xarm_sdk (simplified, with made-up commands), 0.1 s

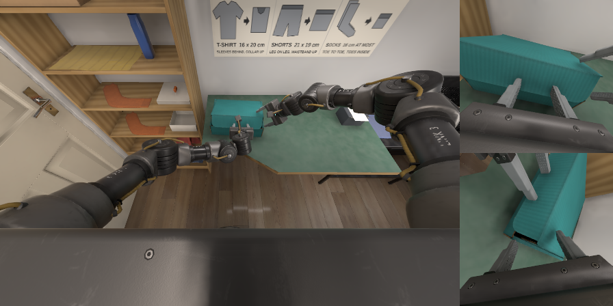R 710 -173 129, 40 48 -78, 57 54 62, 78. L 672 -57 108, 89 -4 -46, -4 -100 0, 60. Base. Head 0 57. Camera 119 0 710, 54 0 -84, 0 -100 0
right.set_servo_cartesian([709.9, -173.4, 129.1, 141.5, -3.3, 135.9])
right.set_gripper_position(600)
left.set_servo_cartesian([671.8, -57.4, 108.4, -179.5, -62.8, -3.0])
left.set_gripper_position(460)
base.move(0.0, 0.0, 0.0)
head.move(0.0, 57.4)

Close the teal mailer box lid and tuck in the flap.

right.set_servo_cartesian([708.2, -170.9, 126.9, 136.4, -1.0, 136.6])
left.set_servo_cartesian([672.4, -57.2, 107.9, -179.3, -62.8, -3.0])
